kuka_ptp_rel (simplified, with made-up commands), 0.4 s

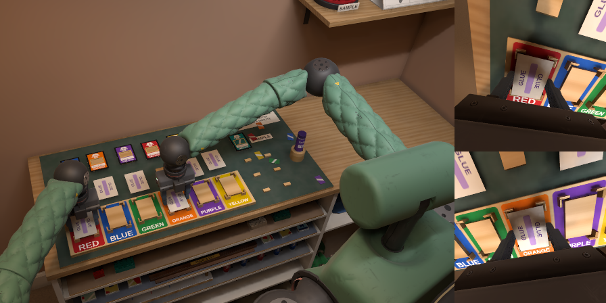R joints 98 16 -106 104 -86 75 -81, 676 126 45, 0 0 -100, -21 -98 0, 63. L joints 88 64 -94 107 -93 84 -150, 737 407 43, 0 0 -100, -22 -98 0, 63. Torso joints 573. Base. Camera -131 600 1163, 55 -46 -69, -58 -81 7

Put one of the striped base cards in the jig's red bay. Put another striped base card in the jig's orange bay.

R: PTP_REL {A1 -0.26, A2 -0.12, A3 -0.17, A4 -0.17, A5 -0.19, A6 -0.10, A7 -0.03}
R: GRIP(78.0)
L: PTP_REL {A1 -0.28, A2 -0.10, A3 -0.06, A4 -0.19, A5 -0.11, A6 -0.25, A7 -0.09}
L: GRIP(70.0)
